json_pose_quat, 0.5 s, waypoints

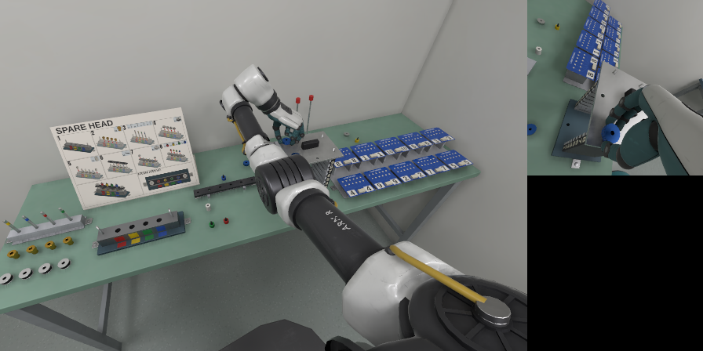R 580 -400 244, 0 0 -100, -43 -90 0, 20, tips 15 27 124, 23 62 126, 6 62 125, -10 43 56, -22 42 51. Base. Head -28 45. Camera 68 -42 713, 62 -33 -71, -47 -88 0
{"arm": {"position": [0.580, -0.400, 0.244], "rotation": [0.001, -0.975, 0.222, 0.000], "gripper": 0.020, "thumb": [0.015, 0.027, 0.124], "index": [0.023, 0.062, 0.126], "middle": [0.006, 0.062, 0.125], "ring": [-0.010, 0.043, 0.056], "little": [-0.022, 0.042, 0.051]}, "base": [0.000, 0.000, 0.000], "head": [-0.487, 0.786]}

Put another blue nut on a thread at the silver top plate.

{"arm": {"position": [0.581, -0.399, 0.244], "rotation": [0.002, -0.987, 0.163, 0.000], "gripper": 0.007, "index": [0.023, 0.063, 0.126], "ring": [-0.011, 0.043, 0.056], "little": [-0.021, 0.041, 0.052]}}
